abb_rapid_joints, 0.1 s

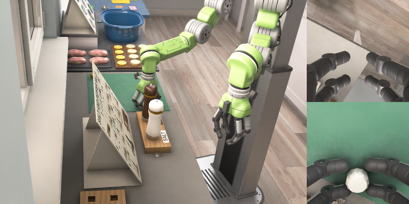R joints -23 -20 57 52 146 107 -30, 428 -52 4, 0 0 -100, -95 -32 0, 18, tips 18 -18 130, 18 16 130, -18 17 130, -18 -16 130. L joints 45 -10 78 49 109 160 -10, 384 502 229, 0 0 -100, -26 97 0, 21, tips 18 18 147, 18 -18 147, -18 -18 146, -18 18 147. Torso joints 765. Base. Camera 994 1253 887, -36 -78 -51, -92 37 8
T_ROB_R: MoveAbsJ [-22.7,-20.3,56.8,52.0,145.7,107.3,-30.3], vmax, fine, tool0;
T_ROB_R: g_MoveTo 17.8;
T_ROB_R: Set_thumb [18.3,-17.6,130.4];
T_ROB_R: Set_index [18.4,16.2,130.3];
T_ROB_R: Set_middle [-18.4,17.1,130.0];
T_ROB_R: Set_ring [-18.4,-16.3,130.1];
T_ROB_L: MoveAbsJ [45.0,-9.9,77.8,49.1,109.2,159.9,-10.5], vmax, fine, tool0;
T_ROB_L: g_MoveTo 20.8;
T_ROB_L: Set_thumb [18.3,18.5,146.6];
T_ROB_L: Set_index [18.4,-18.4,146.9];
T_ROB_L: Set_middle [-18.4,-17.9,146.4];
T_ROB_L: Set_ring [-18.4,18.1,146.6];
Set_torso [764.8];
Set_base [0.0,0.0,0.0];

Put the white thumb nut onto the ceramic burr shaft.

T_ROB_R: g_MoveTo 11.0;
T_ROB_R: Set_thumb [18.3,-13.6,130.4];
T_ROB_R: Set_index [18.4,11.2,130.3];
T_ROB_R: Set_middle [-18.4,13.1,130.0];
T_ROB_R: Set_ring [-18.4,-12.3,130.1];
T_ROB_L: g_MoveTo 21.2;
T_ROB_L: Set_thumb [18.3,18.3,146.6];
T_ROB_L: Set_index [18.4,-18.8,146.2];
T_ROB_L: Set_middle [-18.4,-17.3,146.4];
T_ROB_L: Set_ring [-18.4,17.9,146.6];
Set_base [0.0,-0.1,0.0];
